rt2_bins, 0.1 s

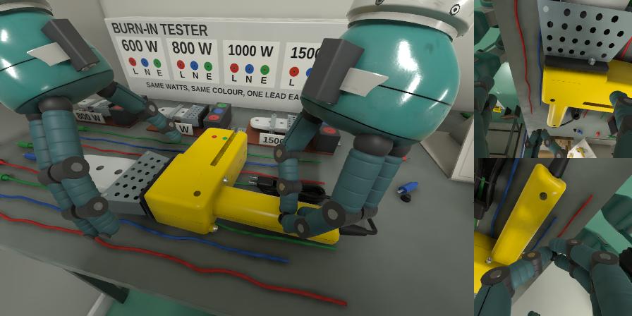R 307 -12 95, -24 20 -95, -81 -59 8, 0, tips 0 -9 145, 12 4 145, -12 8 147. L 319 162 103, 0 -42 -91, 100 4 -1, 126, tips 0 75 145, 12 -74 147, -12 -74 147. Base. Head 14 40. Camera 191 20 248, 75 18 -64, 23 -97 0

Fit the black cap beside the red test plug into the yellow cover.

0 128 137 130 126 135 115 255 128 128 128 128 128 128 128 128 128 128 128 128 128 128 128 0 128 128 128 128 128 128 128 128 128 128 128 128 128 128
